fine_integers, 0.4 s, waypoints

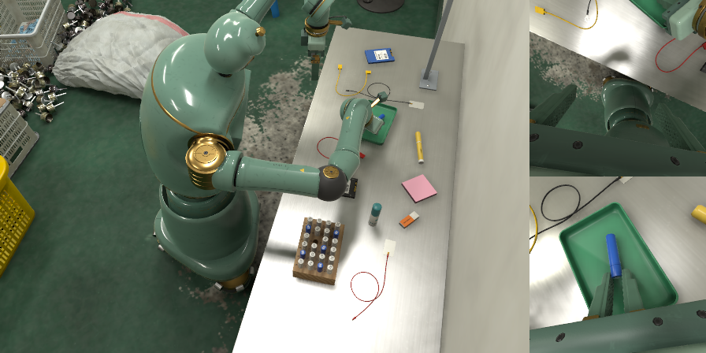R 607 104 25, 35 46 -81, 79 -61 -1, 14. L 411 172 229, 0 0 -100, 0 -100 0, 110. Base. Camera 391 -915 1206, -9 56 -83, 100 8 -5
60715,10396,2480,-24769,-12083,-7894,1366,41115,17233,22914,31412,13,-11,11000,0,0,0

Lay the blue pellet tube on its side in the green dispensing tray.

60689,10331,2159,-24802,-12023,-7864,767,41113,17211,22911,31414,9,5,11000,22,11,2
